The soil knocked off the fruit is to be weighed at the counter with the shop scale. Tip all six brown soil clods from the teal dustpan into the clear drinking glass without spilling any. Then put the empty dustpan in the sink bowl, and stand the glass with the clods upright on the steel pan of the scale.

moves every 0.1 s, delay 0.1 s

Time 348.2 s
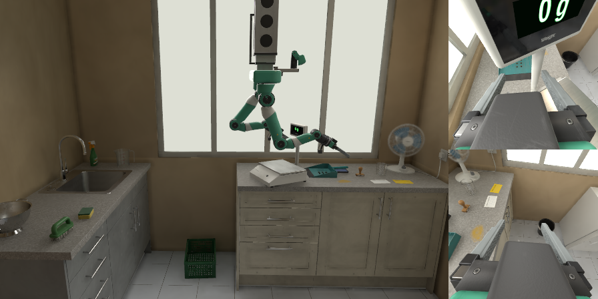C514 R702636776584553498498500400080e591616778 L631636877584554498498500400080e519602880

hold
B499504500
B498515500
B496531500
B494544500
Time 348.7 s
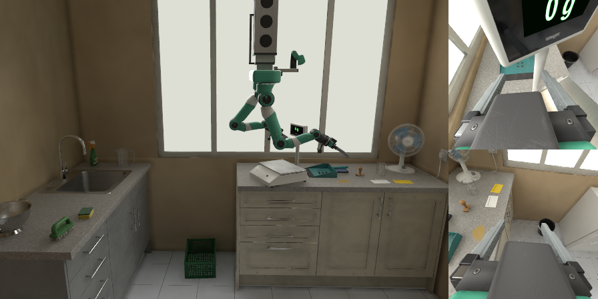C514 R701635782584554498498500400080e590616784 L631636883584554498498500400080e518602886

B492554500
B491558500
B492558500
B493553500
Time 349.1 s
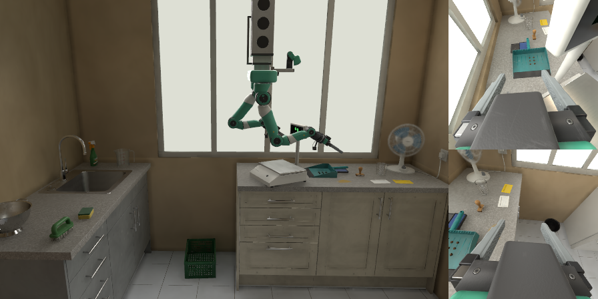C514 R698636806584554498498500400080e587616808 L628636907584554498498500400080e515602909

B494543500
B495530500
B498515500
B502503499
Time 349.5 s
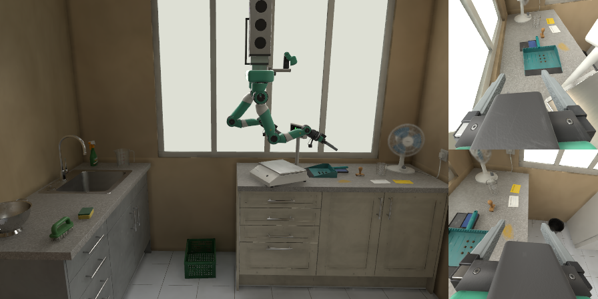C514 R696636820584554498498500400080e585616822 L626636921584554498498500400080e513602924

B508498498
B515498497
B523499495
B530499494
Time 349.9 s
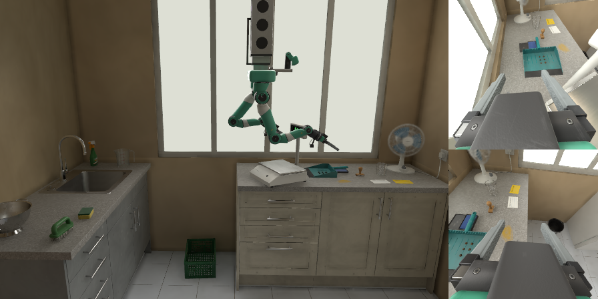C514 R702636818584554497497500400080e591616821 L632636920584554497497500400080e519602923

B536499492
B542499491
B548499490
B554498489
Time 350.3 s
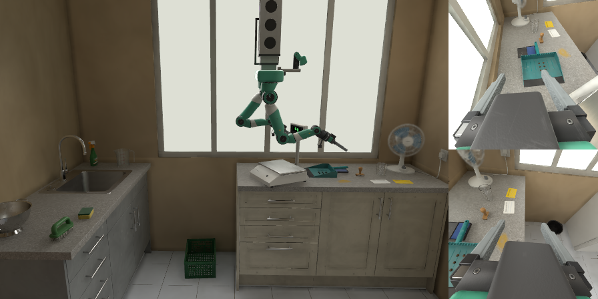C514 R717636813584553495494500400080e607616819 L651636917584554495494500400080e538602923

B558497487
B562497486
B566497486
B570497486
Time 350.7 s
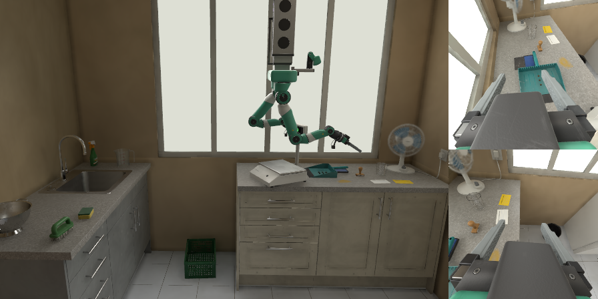C514 R741636805584553492490500400080e630616816 L679636911584554492490500400080e566602922

B572497485
B573496484
B574496484
B574496484
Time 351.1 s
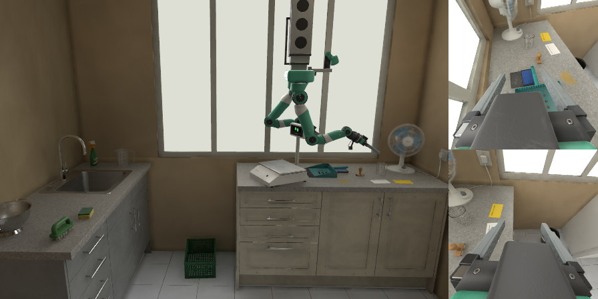C514 R769636794584553488486500401080e659616810 L711636903583554488486500401080e599602919

B573497484
B572497485
B570497485
B568497486
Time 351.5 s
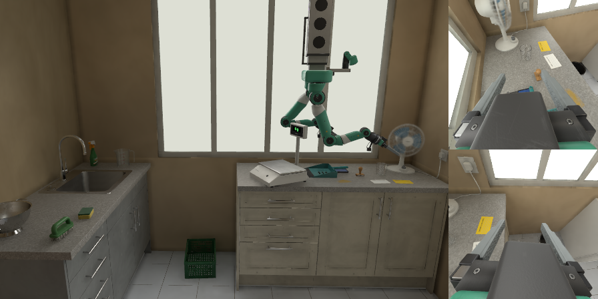C514 R796636782583553484481500402080e687616803 L743636894583554484481500402080e632602915

B564497486
B560497487
B555497488
B550498489
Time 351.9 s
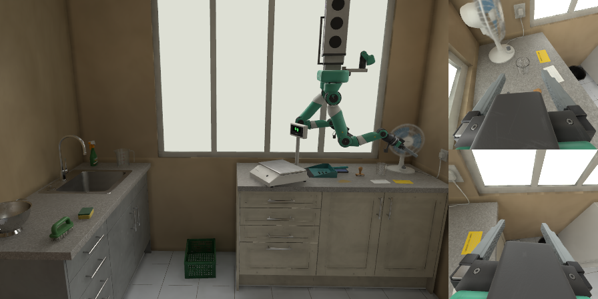C514 R818636771582553481478500403080e710616796 L770636885582554481478500403080e660602910

B544498491
B538498492
B532499493
B525499494
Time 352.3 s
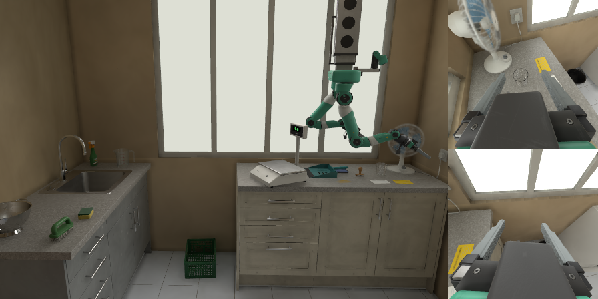C514 R832636764582553479475500403080e724616791 L787636878581554479475500403080e677602907

B518499496
B510500498
hold
hold
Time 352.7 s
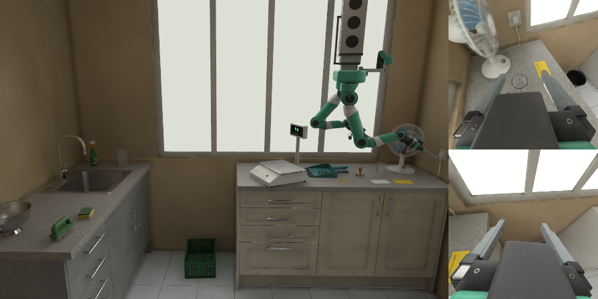C514 R837636762582554478474500403080e729616790 L792636877581554478474500403080e683602906

hold
hold
hold
R500503500e500503500 L500503500e500503500
R500510500e500510500 L500510500e500510500
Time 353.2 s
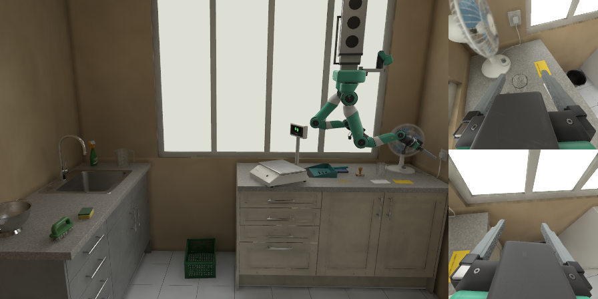C514 R836636762582553478474500403080e729616790 L792636877581554478474500403080e683602906

R500520500e500519500 L500520500e500519500
R500528500e499525500 L500528500e500525500
R500532500e499527500 L500532500e500527500
R500530500e499527500 L500530500e500527500
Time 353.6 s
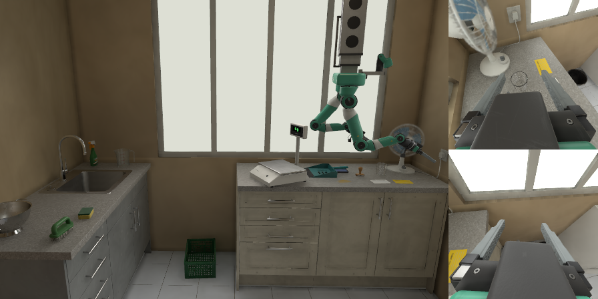C514 R836644762582554478474500403080e729623790 L792644877581554478474500403080e683609906

R500526500e500527500 L500526500e500527500
R500520500e501525500 L500519500e500526500
hold
L500504500
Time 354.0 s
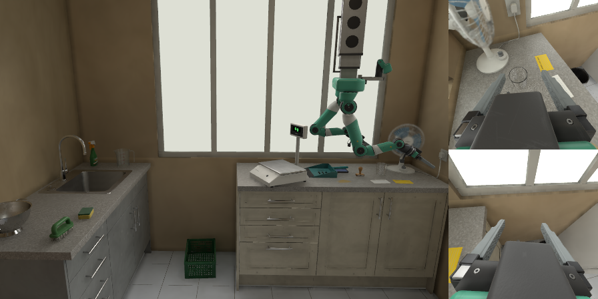C514 R836652762582554478474500403080e729632790 L792651877581554478474500403080e683618906

hold
hold
hold
R497504505500498501496 L500504501
R493508511500496501493 L500508502501500501500
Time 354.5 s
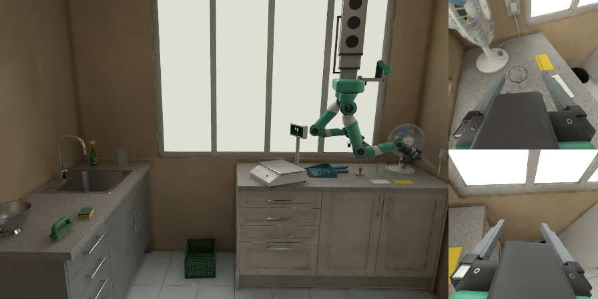C514 R836652762582554479475500403080e729632790 L792652877581554478474500403080e683618905

R488515522500492502500 L501515503501501503500
R483520533499489503494 L502521503502501504500
R477525543499485504500 L504527504502501505500
R471527551499483504497 L505531505502502505500
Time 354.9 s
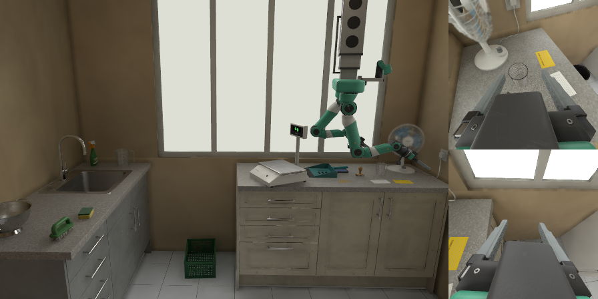C514 R831658771582556487486498401069e722634792 L793658878579557479474501404080e683620900

R467528554499481504500 L506532506502502504500
R464526554500481503496 L507531506501502503500
R462524553500480503500 L508528507500502502500
R459522552500481503496 L509525507
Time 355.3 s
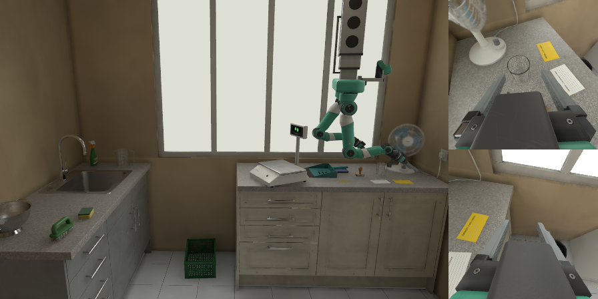C514 R819667789580559504507497400062e710636796 L795669880576561478471501404080e687623890

R457519549500481502500 L509520507
R455517548500481502496 L508515508499501500500
R454514546501481501500 L507510507499500499500
R453511544501481501497 L505507505
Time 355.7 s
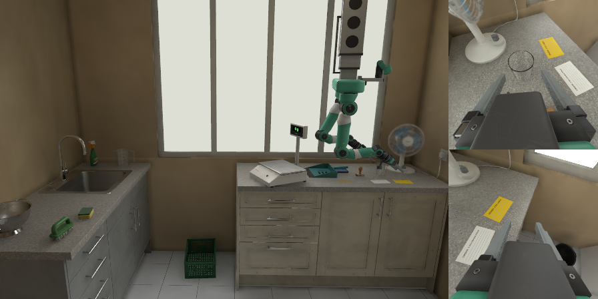C514 R804673805576562521529497404054e697636797 L798675882576561476470500405080e692625884

R452508542501482500500 L503504503500500499500
R451506540501482500496
R450504538501483499500
R450502536502483499496
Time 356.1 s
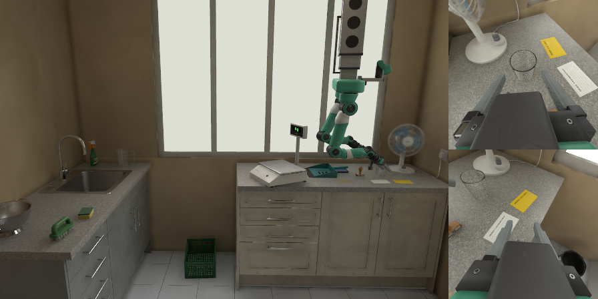C514 R788675819570561536547498412047e684633797 L799676883576560476470500405080e693626883

R451500536502483499500
R453500538502482499497
R457501542501480499500
R460503546501479500496
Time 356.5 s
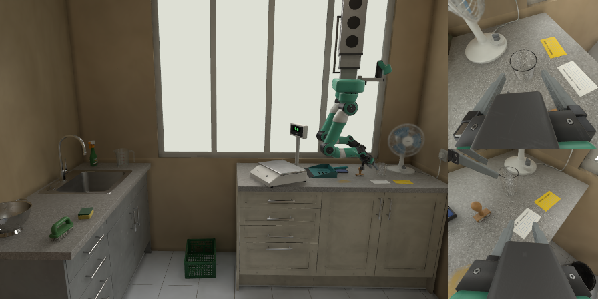C514 R771675831562560550564498423040e673629793 L798676883576560476470500405080e693626883

R462506550501477500500
R461508552501476501500
R458510552501476501500
R455510551500475501500
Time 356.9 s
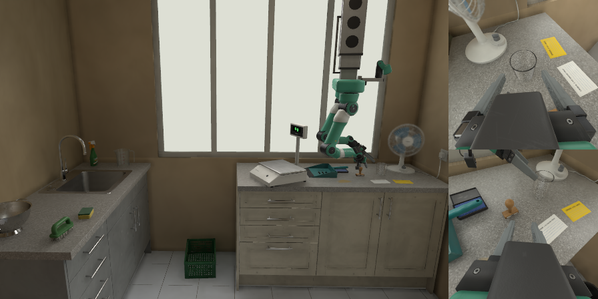C514 R758678848547560565582499443036e675629784 L799676883576560476470500405080e693626883

R451510548500475501500
R447509545500475501500
R443510541501475501500
R441509537501475501500
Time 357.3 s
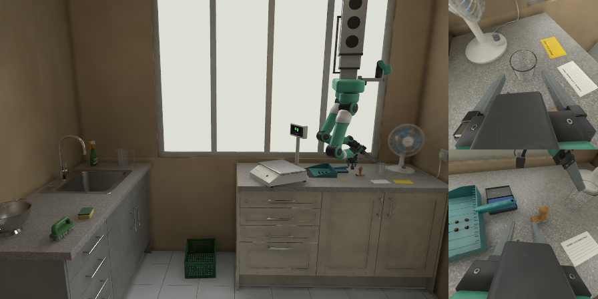C514 R741681863526560575595499468036e682630775 L798676883576560476470500404080e693626883

R443509530500477501500
R448507524500479501500
R458505517500484501500
R470504511500488501500
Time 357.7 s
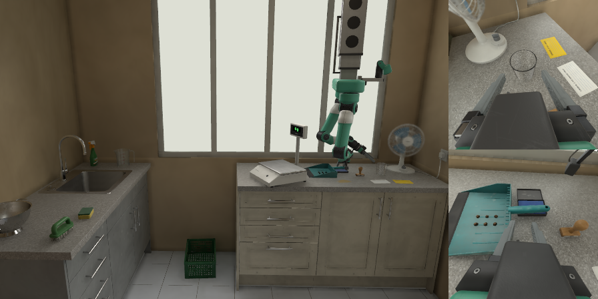C514 R724683871507560579600500491036e690630771 L798676883576560476470500404080e693626883

R482502506
hold
hold
hold
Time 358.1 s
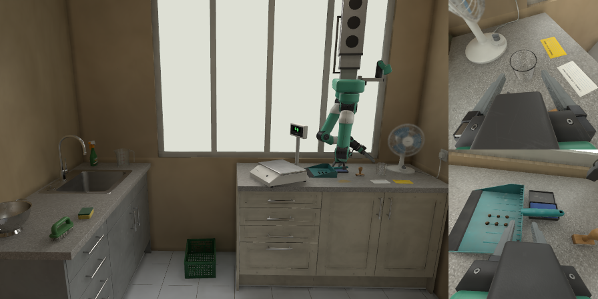C514 R719684873502561580600500497036e692631771 L798676883576560476470500405080e693626883

hold
R500504502 L502504499
R500508503 L505509498
R500516506501499499500 L511518496
R500522508 L516526494
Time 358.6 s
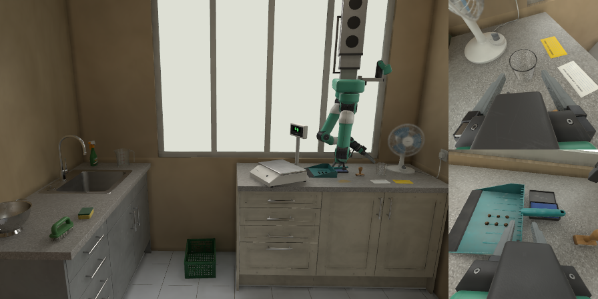C514 R719686874502560580600500497036e693631772 L800678882576560476470500404080e695627885

R500525510 L519530493
R500525512500499500500 L521531493
R500521513 L521527493
R500517513 L522523492
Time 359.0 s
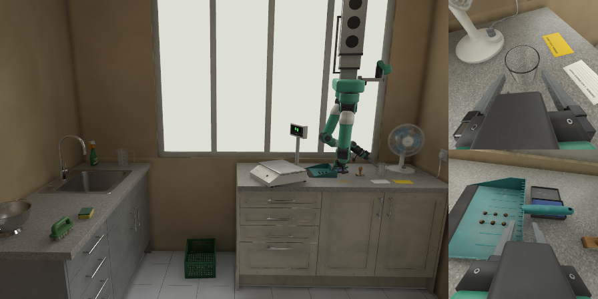C514 R719695878502560580600500498036e696633777 L807688880577560476470500405080e702631891

R500514513 L522520492
R500511512 L522518493
R500508511 L521517493
R500506507 L519516494
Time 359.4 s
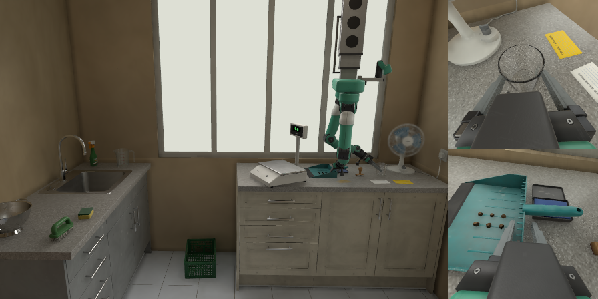C514 R719699882502560580600500498036e699634781 L815695878577560476470500404080e711634893

R500503504 L515513495
L511509497
L506505498
hold
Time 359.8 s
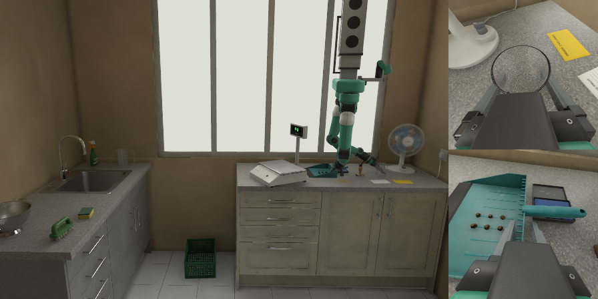C514 R719700883502560580600500498036e699635782 L819698876577560476470500405080e717635893

hold
R500500500500500500464 L500500500500500501460
L500500500500500501460
L500500500500500500460
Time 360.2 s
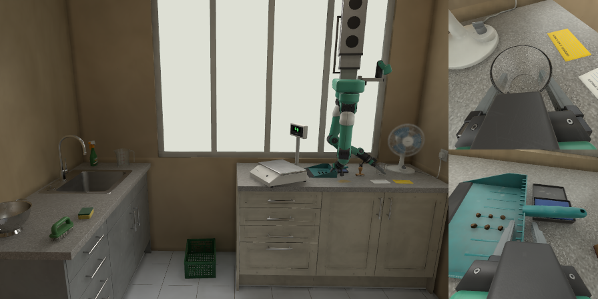C514 R719700883502560580600500498030e699635782 L819699876576560476470500404074e717635894

L500500500500500500490
L500500500500500500490
L500500500500500500490
hold
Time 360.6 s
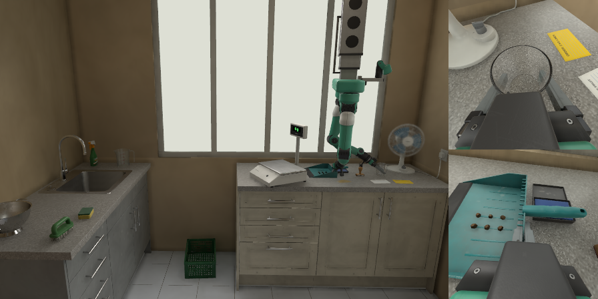C514 R719700883502560580600500498003e699635782 L819699876576560476470500404074e717635894

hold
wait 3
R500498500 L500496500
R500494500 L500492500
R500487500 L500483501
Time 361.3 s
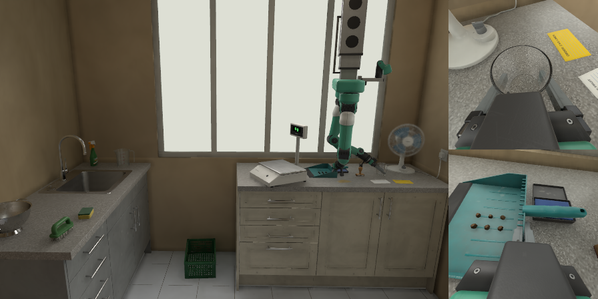C514 R719699883502560580600500498003e699635782 L819698876576560476470500404074e716635894

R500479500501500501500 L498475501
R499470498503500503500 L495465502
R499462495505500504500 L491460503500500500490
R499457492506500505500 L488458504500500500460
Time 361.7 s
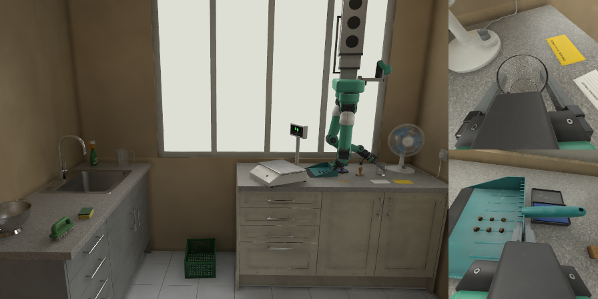C514 R719692883501559581600501498005e697634779 L818689877576560476470500405078e712634893

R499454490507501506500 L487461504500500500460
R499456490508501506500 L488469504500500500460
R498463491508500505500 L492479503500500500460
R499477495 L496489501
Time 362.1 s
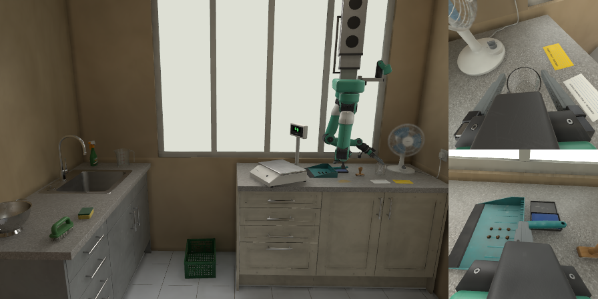C514 R719677879498553585600508498000e692631773 L814677878576561476470500405079e706632893

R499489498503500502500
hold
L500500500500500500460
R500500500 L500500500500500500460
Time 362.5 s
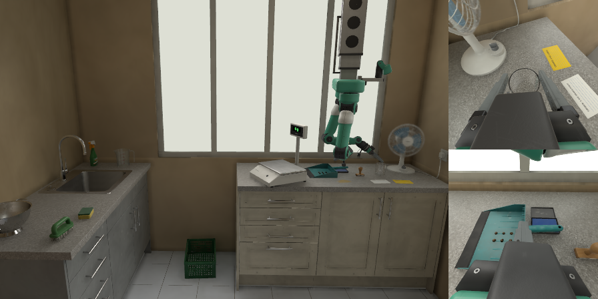C514 R718673878497549587599510498000e690631773 L813675878576560476470500405053e706632893

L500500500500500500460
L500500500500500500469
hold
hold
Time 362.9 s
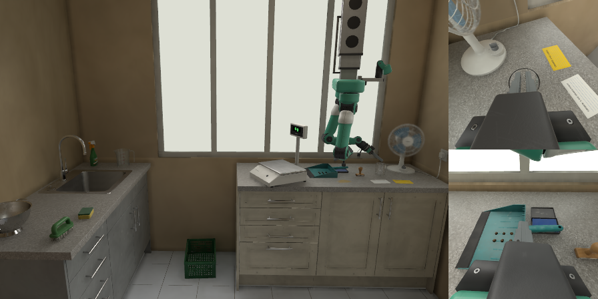C514 R718673878496549587599510498000e690631773 L813675878576560476470500405000e706632893

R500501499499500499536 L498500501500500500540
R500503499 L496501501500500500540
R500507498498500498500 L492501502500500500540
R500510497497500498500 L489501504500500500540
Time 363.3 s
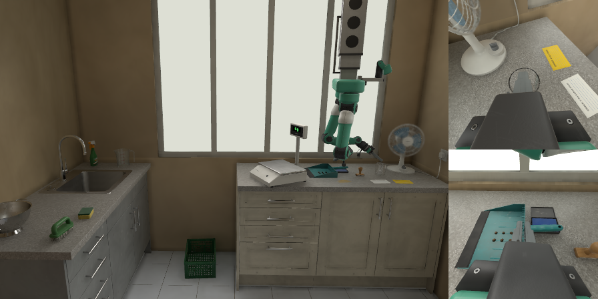C514 R718673878497550587600509498019e691631773 L812675878576561476470500405005e704632893

R500512495496499497500 L486502505500500500540
R500513495495499497500 L485502505500500500540
R500514494495499497500 L484503505500500500539
R501514495495500496500 L484503505
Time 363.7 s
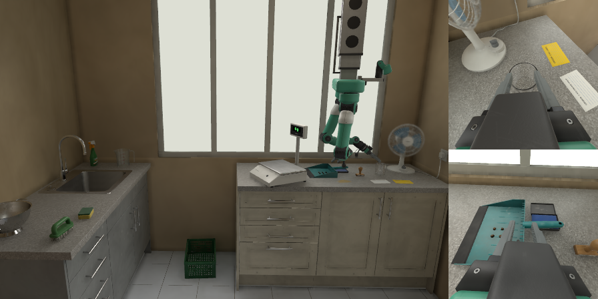C514 R718678876498554584600506499036e691631772 L808676880576561476470500405062e700630891

R501514495496500496500 L484503506
R500515495496500496500 L485505505
R501517496496499497500 L490510504500500499500
R500519498496499498500 L496517501
